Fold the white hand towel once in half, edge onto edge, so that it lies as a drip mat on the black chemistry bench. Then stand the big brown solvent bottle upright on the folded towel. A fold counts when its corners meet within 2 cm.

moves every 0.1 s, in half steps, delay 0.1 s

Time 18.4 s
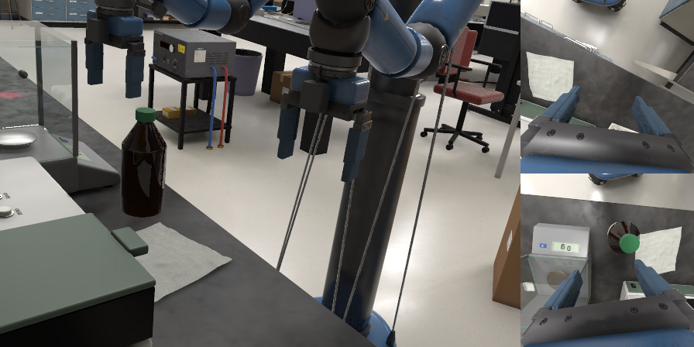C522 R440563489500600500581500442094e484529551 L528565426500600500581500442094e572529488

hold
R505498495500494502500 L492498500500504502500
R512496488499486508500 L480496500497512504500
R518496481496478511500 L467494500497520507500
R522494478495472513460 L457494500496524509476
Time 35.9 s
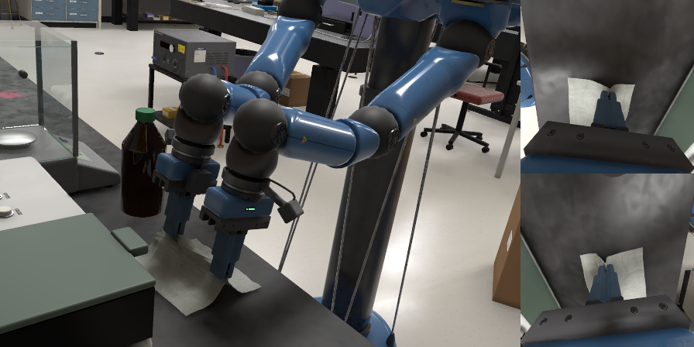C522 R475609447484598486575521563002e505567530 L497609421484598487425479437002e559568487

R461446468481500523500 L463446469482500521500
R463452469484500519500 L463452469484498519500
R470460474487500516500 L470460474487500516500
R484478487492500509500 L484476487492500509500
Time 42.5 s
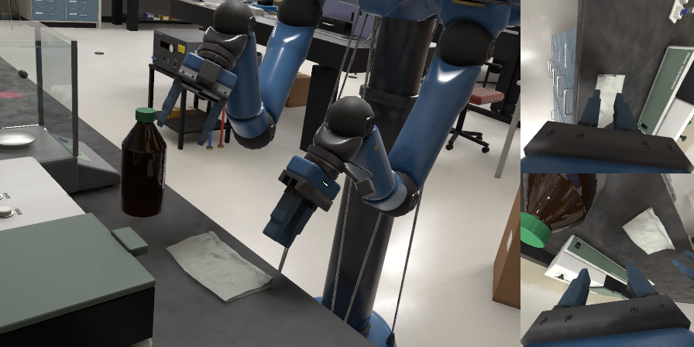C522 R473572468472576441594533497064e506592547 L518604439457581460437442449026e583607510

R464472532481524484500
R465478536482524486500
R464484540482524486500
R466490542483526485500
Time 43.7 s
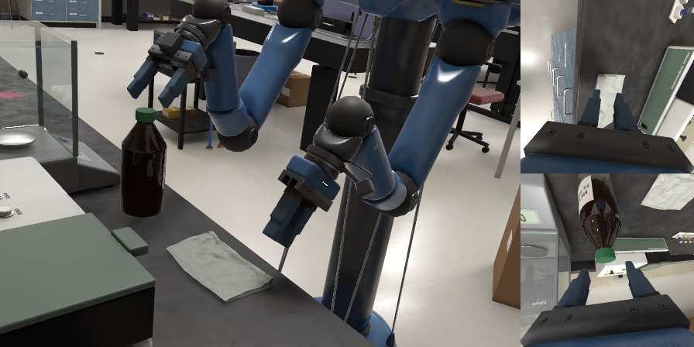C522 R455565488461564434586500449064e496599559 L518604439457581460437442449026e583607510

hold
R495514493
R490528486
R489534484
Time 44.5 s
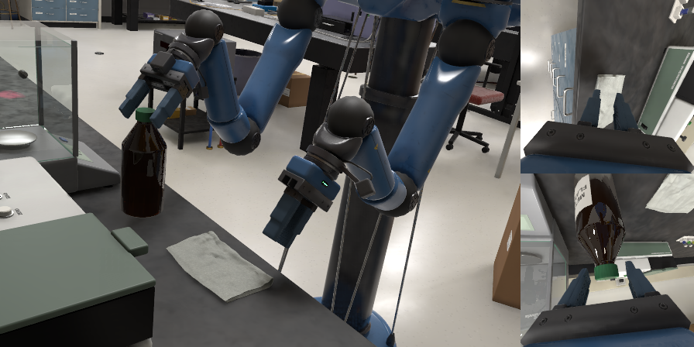C522 R452574484461564434586500450064e498602562 L518604439457581460437442449026e583607510

hold
hold
R500500500500500500460
R500500500500500500460
R500500500500500500460
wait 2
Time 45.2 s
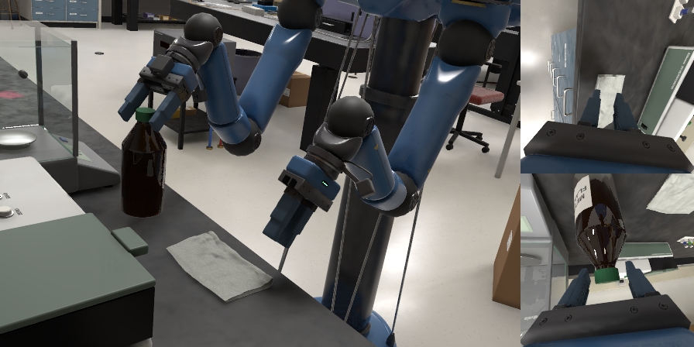C522 R452575484461564434586500450064e498603563 L518604439457581460437442449026e583607510

R502498500500500500460
R502498500500500500463
hold
hold
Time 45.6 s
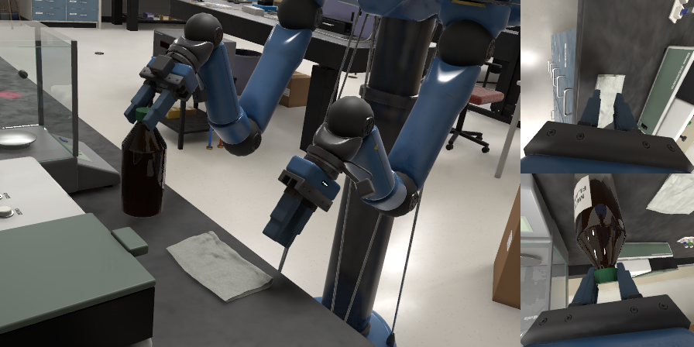C522 R452575484461564434586500450035e499603563 L518604439457581460437442449026e583607510

hold
hold
hold
R500478500
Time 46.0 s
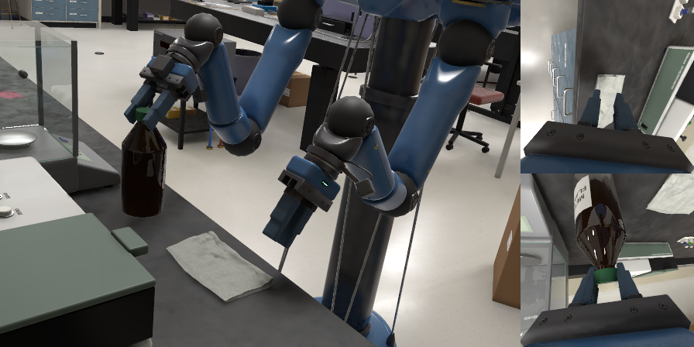C522 R452575484461564434586500450034e499603563 L518604439457581460437442449026e583607510

R505458497
R520452479500496500500
R540456461500492500500
R555472445500488500500
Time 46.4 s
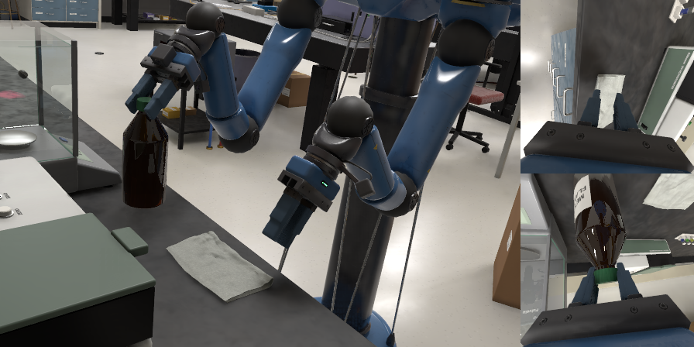C522 R454569482462564433587500451034e497599558 L518604439457581460437442449026e583607510

R565488435500484500500
R566496431498484500500
R565496433498484500500
R565496433500484502500
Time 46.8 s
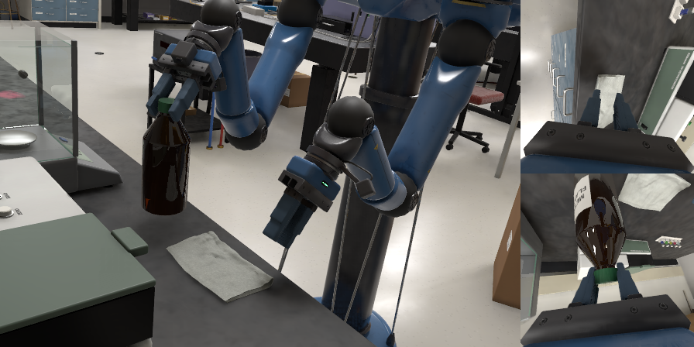C522 R467566467470565430592500460034e502594550 L518604439457581460437442449026e583607510

R567496433500484500500
R567494433498484500500
R567496433498484500500
R565498435500484500500
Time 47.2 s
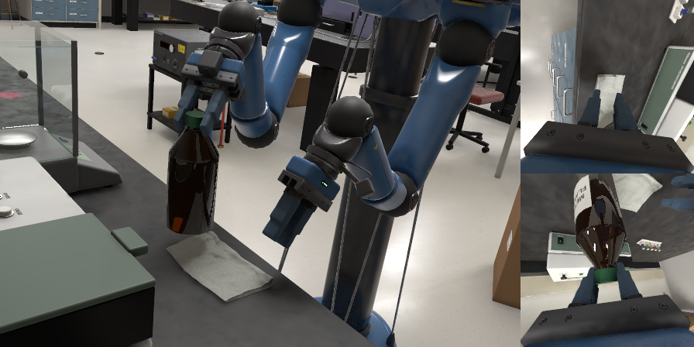C522 R481566452478564427596500471034e508589544 L518604439457581460437442449026e583607510

R558502442500486500500
R540516461498490500500
R522530482
R507530495
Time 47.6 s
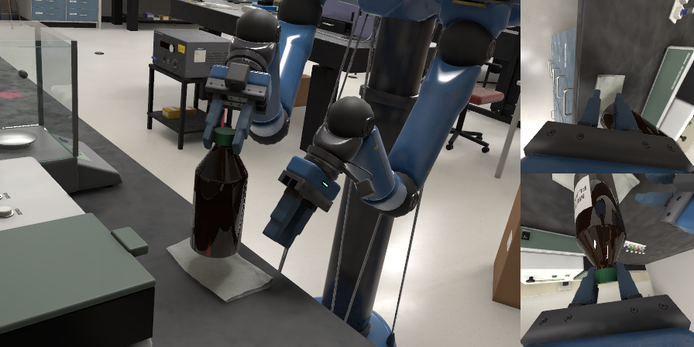C522 R494568439486564425598500481034e513586540 L518604439457581460437442449026e583607510

R502524500
R500518502
R500512502502500500525
R502506502
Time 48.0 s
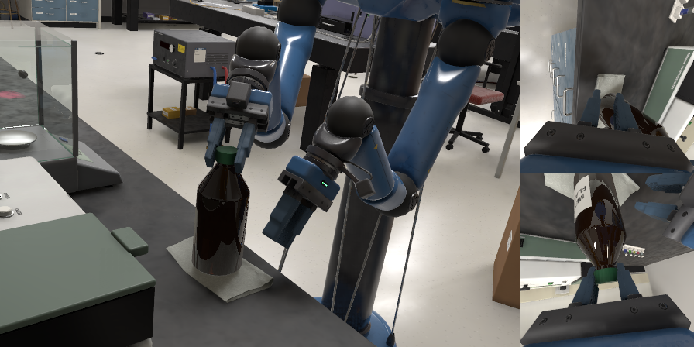C522 R494574438486564424598500482034e514589542 L518604439457581460437442449026e583607510

R502500502
hold
hold
R500500502500500500500
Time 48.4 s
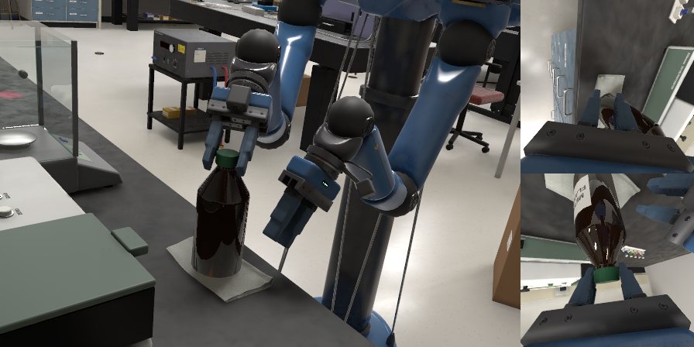C522 R495575438486565425598500482049e514589542 L518604439457581460437442449026e583607510

hold
hold
hold
hold
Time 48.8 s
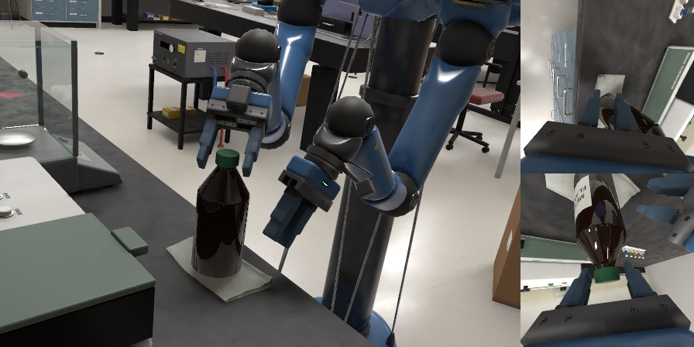C522 R494575438486564425598500482059e514589542 L518604439457581460437442449026e583607510

hold
R502500500
hold
hold
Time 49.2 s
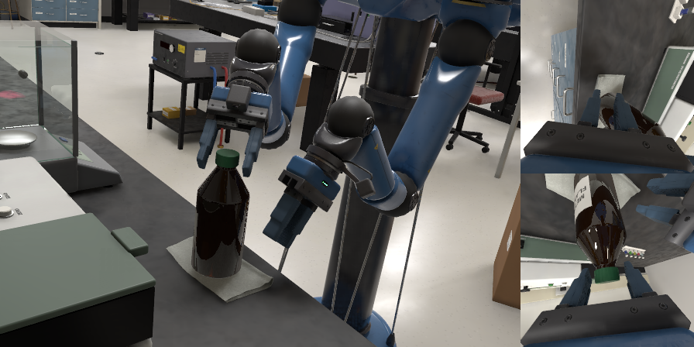C522 R495575438486565425598500482059e514589542 L518604439457581460437442449026e583607510

R500500502
hold
R502498502
R503484515
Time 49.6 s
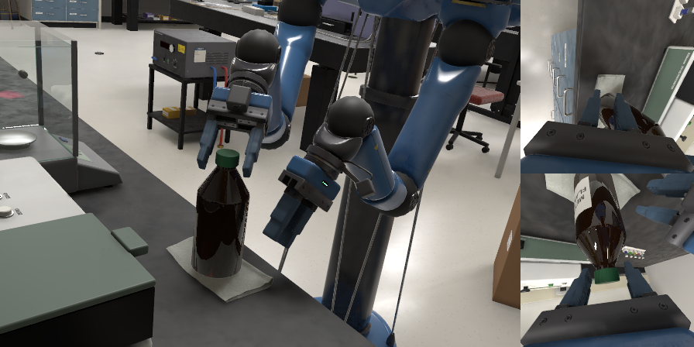C522 R495575438486565425598500482059e514589542 L518604439457581460437442449026e583607510

R505470529
R508456542
R509450549
R508456544
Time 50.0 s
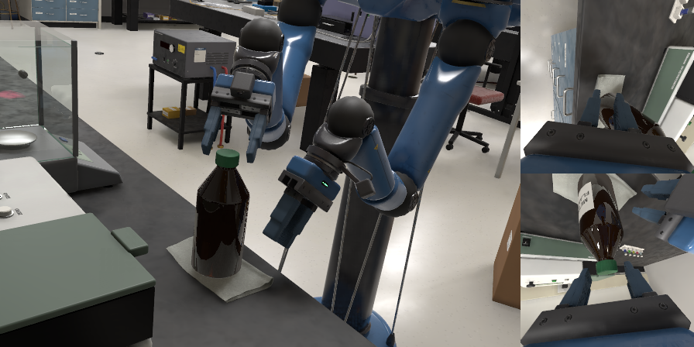C522 R496569444486564425598500482059e514589542 L518604439457581460437442449026e583607510

R506466534
R503480517
R501494504
hold
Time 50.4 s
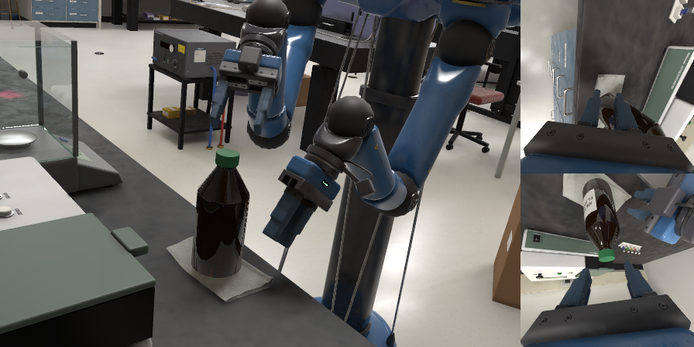C522 R497562452486564425598500482059e514589542 L518604439457581460437442449026e583607510

hold
hold
hold
hold
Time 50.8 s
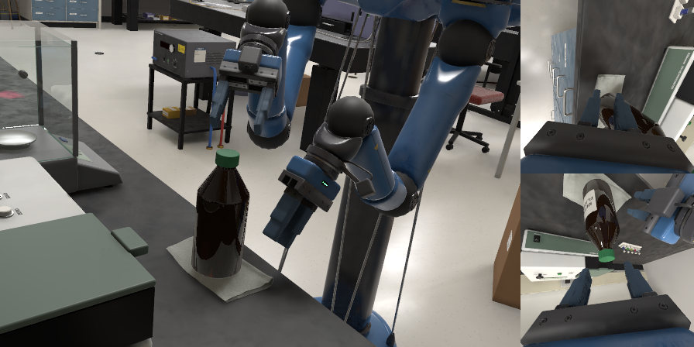C522 R497562452486565425598500482059e514589542 L518604439457581460437442449026e583607510

hold
hold
hold
hold
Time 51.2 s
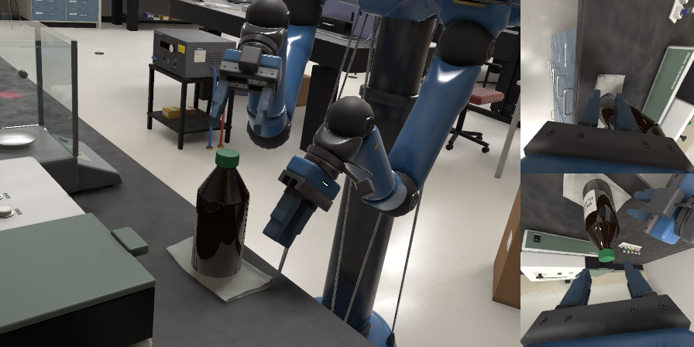C522 R497562452486565425598500482059e514589542 L518604439457581460437442449026e583607510

done
